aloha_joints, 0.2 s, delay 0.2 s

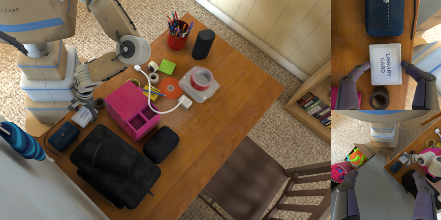R joints 159 -17 -115 78 -47 72 110, 282 36 434, 0 0 -100, 0 100 0, 126, tips 0 -74 146, 0 74 147. L joints 86 38 -127 118 -41 -30 -149, 329 223 15, 21 -16 -96, -61 -80 -1, 68, tips 0 42 145, 0 -43 146. Torso joints 507. Camera 795 447 1189, -38 11 -92, 5 99 10
[1.503, 0.667, -2.210, 2.057, -0.721, -0.525, -2.602, 0.54, 0.000, 0.042, 0.145, 0.000, -0.043, 0.146, 2.776, -0.294, -2.000, 1.366, -0.829, 1.252, 1.917, 1.00, 0.000, -0.074, 0.146, 0.000, 0.074, 0.147, 0.507]

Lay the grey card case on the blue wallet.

[1.625, 0.683, -2.172, 2.165, -0.845, -0.467, -2.474, 0.43, 0.000, 0.015, 0.140, 0.000, -0.003, 0.136, 2.777, -0.291, -1.998, 1.370, -0.830, 1.251, 1.918, 1.00, 0.000, -0.074, 0.146, 0.000, 0.074, 0.147, 0.507]
